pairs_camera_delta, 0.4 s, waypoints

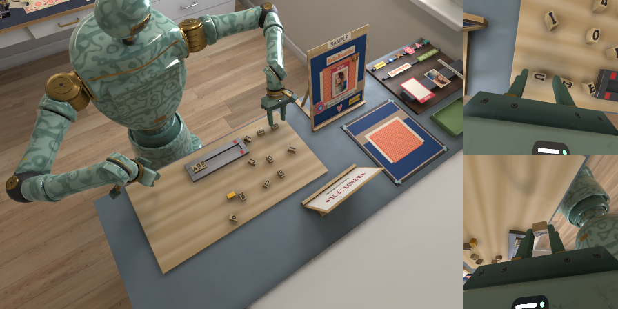R -276 69 868, 14 14 98, -89 -41 18, 29. L 188 -142 1039, 16 73 67, -87 42 -26, 50. Base. Camera 913, 3 -47 -88

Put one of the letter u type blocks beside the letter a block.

R: position x=+35 y=-17 z=+11 rotation rx=+0.4 ry=-11.8 rz=-23.2 grip=-10 | L: position x=+0 y=+0 z=+0 rotation rx=+0.0 ry=+0.0 rz=+0.0 | base forward=+0 left=+0 turn_left=+0.0
